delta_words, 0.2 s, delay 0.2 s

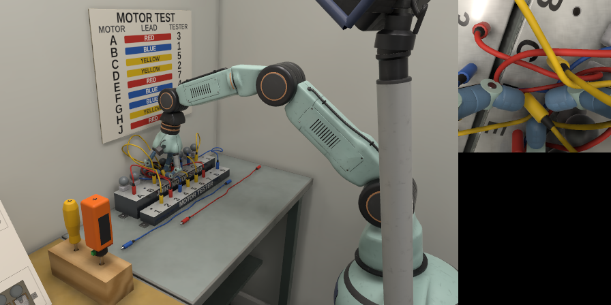R -197 510 1067, -16 99 -3, -78 -11 62, 21, tips 0 -18 133, 16 9 133, -15 10 133. Base. Camera 587, 1 37 93, 100 -3 0

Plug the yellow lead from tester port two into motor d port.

R right 1 down 5 away 2 tipaway 0 close 1t500500500i500500500m499498500 B500500500
